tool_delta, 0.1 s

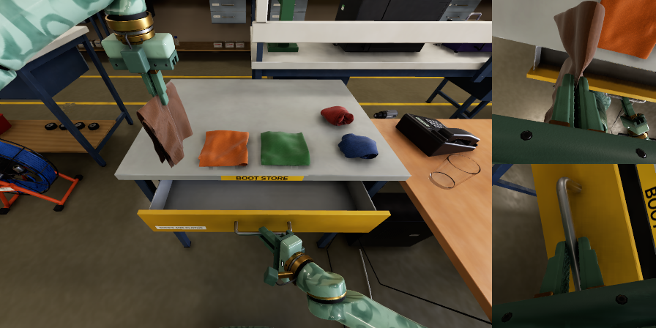R 51 543 207, -53 42 74, 0 -87 50, 12. L -192 221 390, 0 100 3, 100 0 -1, 3. Base. Head 0 49. Camera 1261, 0 75 66, 100 0 0

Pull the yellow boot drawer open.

R503498494500500500488 L499500499500500500497 B500500500 E500500
